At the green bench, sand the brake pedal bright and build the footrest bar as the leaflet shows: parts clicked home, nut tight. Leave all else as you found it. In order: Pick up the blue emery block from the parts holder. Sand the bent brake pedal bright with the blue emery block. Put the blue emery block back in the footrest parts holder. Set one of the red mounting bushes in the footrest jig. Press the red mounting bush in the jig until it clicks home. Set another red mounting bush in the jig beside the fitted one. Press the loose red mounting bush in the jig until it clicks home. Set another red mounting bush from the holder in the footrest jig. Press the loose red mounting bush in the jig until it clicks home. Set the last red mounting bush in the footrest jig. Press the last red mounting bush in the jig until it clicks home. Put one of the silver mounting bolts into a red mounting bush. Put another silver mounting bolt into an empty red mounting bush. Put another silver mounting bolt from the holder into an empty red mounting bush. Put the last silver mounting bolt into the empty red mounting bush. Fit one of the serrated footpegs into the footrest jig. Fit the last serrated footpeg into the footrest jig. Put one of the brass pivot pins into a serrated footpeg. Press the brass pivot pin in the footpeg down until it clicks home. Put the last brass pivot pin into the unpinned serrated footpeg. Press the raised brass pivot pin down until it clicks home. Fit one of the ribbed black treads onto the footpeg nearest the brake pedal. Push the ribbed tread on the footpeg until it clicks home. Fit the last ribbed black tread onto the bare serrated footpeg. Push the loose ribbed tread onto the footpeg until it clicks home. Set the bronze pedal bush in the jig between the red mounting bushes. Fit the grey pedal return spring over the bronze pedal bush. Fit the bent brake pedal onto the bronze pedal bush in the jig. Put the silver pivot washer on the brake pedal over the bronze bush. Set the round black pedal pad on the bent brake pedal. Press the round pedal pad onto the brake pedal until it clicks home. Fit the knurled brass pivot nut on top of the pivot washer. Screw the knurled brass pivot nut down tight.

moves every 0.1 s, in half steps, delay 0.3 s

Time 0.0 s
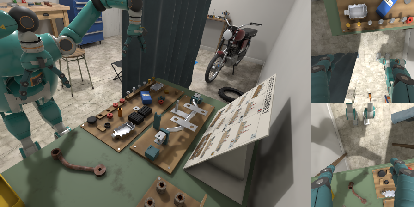C535 R405589388501600500567500574126t500425646i512574647m488574647e346543343 L475581487499600500433499426126t500575645i512426647m488426647e419529537

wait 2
R500502500 L500502500
Re498494499 Le501492502
Re498488499 Le503486505
Re498484499 Le505482505
R500504500e499484498 L502504501e507480506
R501504498e496480499 Le509478506
Re496478499 Le508478508
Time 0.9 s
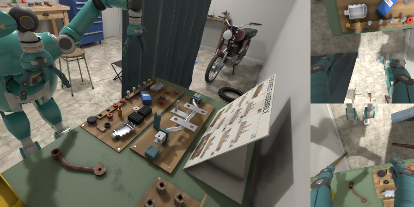C535 R405589388501600500567500574126t500425646i512574647m488574647e346542343 L475581487499600500433499426126t500575645i512426647m488426647e420527537

Re498478501 L500504500e510476509
Re497474503 Le512476509
Re495472503 Le514478510
R500504500e495474505 Le515482512
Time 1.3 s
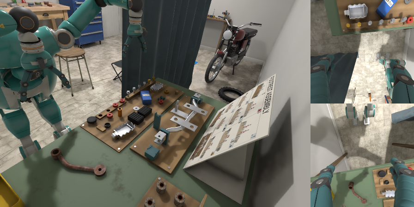C535 R405589387501600500567500574126t500425646i512574647m488574647e345536343 L475581487499600500433499426126t500575645i512426647m488426647e422521539

Re494472507 Le517486513
Re493470511 Le521496516
Re492470512 Le524510519
Re492468514 Le525524521
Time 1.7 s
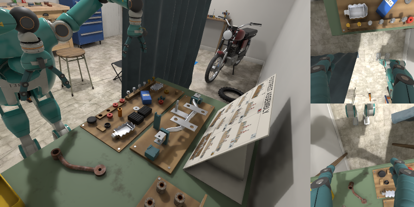C535 R405589388500600500567500574126t500425646i512574647m488574647e344532344 L475581487499600500433499426126t500575645i512426647m488426647e424518541

R500500500e491472516 L501502502502500501500e524534519
Re491478516 Le519534513
R500498500e492482514 L500500500500500500500e514530510
Re492486512 Le509522506
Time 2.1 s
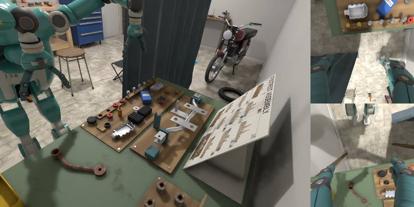C535 R405589388501600500567500574126t500425646i512574647m488574647e343525346 L475581487499600499433499426126t500575645i512426647m488426647e428519546

L499498502
R500496500 Le502504501
R500498500
hold
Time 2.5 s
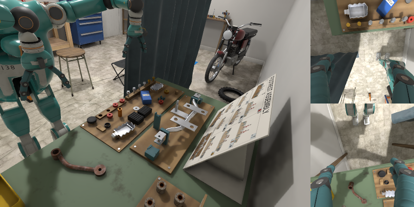C535 R405589388500600500567500575126t500425646i512574647m488574647e341521350 L475581487499600500433499426126t500575645i512426647m488426647e432526548

hold
hold
hold
hold
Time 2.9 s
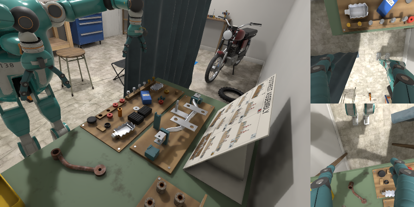C535 R405589388500600500567500574126t500425646i512574647m488574647e341520350 L475581487499600500433499426126t500575645i512426647m488426647e432527548

hold
L499500496498500499500
L494500490495500503500
L490502483493502504500
L486502475490502506500
